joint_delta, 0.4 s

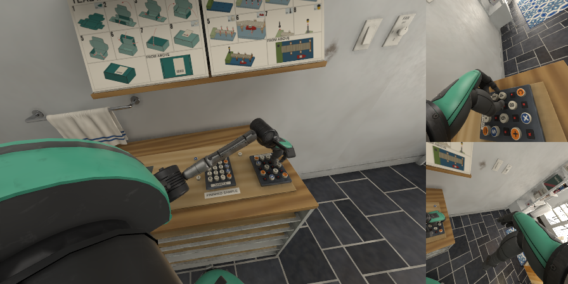R joints 130 29 -71 89 -96 106 -122, 482 -73 1281, 0 0 -100, 100 0 0, 96, tips 15 -12 123, 21 106 124, 4 106 125, -13 107 122, -28 104 102. L joints 36 29 -26 98 34 -73 7, 576 167 808, -1 0 -100, -93 36 1, 12, tips 15 -29 124, 15 -66 125, 7 -44 67, -10 -41 60, -22 -40 54. Torso joints 225. Base. Head 43 34. Camera 129 60 1284, 51 56 -65, 67 -73 -10

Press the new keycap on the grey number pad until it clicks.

L519503494494515442501501t500501500i500500500m499499504r500500502l501501503 B500500500
